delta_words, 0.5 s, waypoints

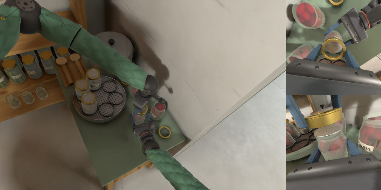R 128 930 461, -28 17 95, 96 0 28, 76. L 126 842 462, 0 100 0, -56 0 -83, 72. Base. Camera 1811, 14 83 54, 99 -16 0

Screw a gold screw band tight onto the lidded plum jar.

R down 1 tipaway 0 close 10 L down 22 tipaway 0 close 10 B500500500
